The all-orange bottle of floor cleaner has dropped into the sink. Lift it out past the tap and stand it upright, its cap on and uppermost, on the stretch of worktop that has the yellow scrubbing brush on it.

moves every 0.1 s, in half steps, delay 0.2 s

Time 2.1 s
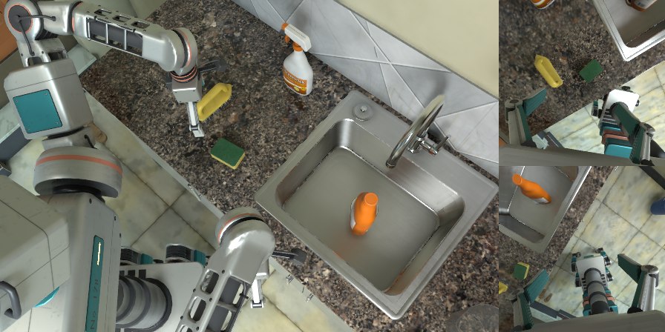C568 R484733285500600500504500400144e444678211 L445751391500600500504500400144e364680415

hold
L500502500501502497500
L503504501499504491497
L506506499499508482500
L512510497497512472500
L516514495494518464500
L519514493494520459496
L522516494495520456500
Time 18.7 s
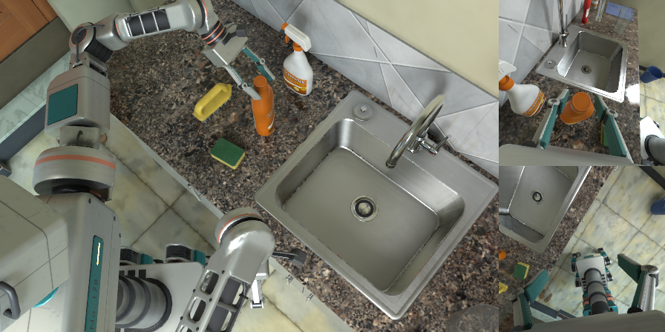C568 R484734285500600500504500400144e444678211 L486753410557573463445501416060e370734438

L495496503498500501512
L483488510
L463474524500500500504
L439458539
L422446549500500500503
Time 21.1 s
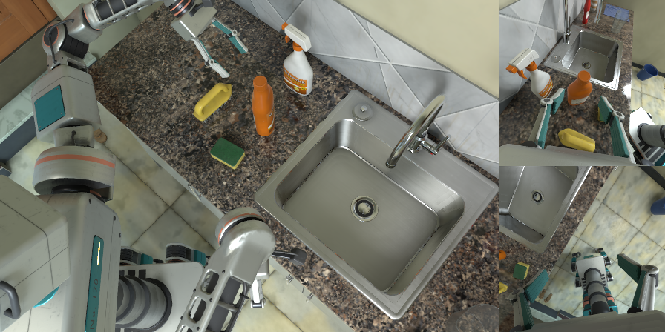C568 R484734285500600500504500400144e444678211 L467741423557573463445500416079e354727435

hold
hold
hold
hold
hold
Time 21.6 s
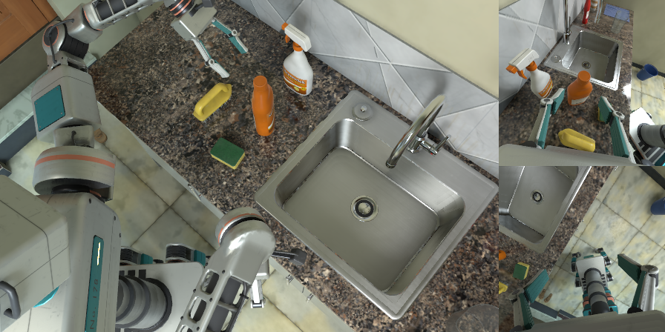C568 R484734285500600500504500400144e444678211 L467741423557573463445500416079e354727435

done
